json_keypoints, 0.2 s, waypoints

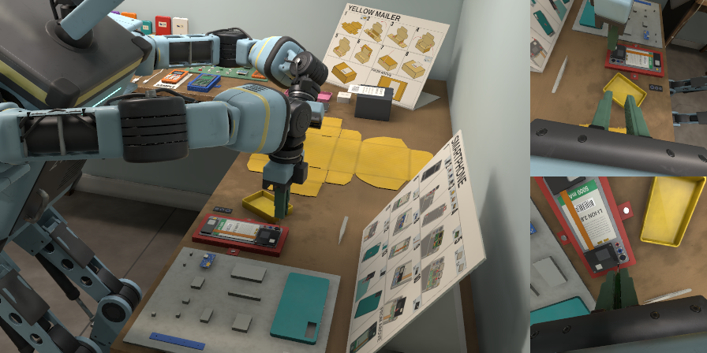R 551 16 72, 0 -1 -100, 14 99 -1, 8. L 529 180 127, -4 -72 -70, -100 6 0, 20. Base. Camera 728 -940 676, -19 86 -48, 97 24 4
{"right": {"points": [550.9, 16.9, 191.8, 549.5, 2.4, 71.8, 553.4, 29.9, 71.7]}, "left": {"points": [533.9, 266.4, 210.6, 509.0, 181.7, 126.9, 549.2, 179.3, 127.1]}, "base": [0.0, 0.0, 0.000]}

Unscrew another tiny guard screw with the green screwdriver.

{"right": {"points": [549.7, 17.3, 189.8, 554.2, 7.8, 69.8, 546.8, 26.4, 69.7]}, "left": {"points": [534.2, 266.2, 210.7, 509.2, 181.5, 127.1, 549.5, 179.0, 127.2]}, "base": [0.0, 0.1, 0.000]}
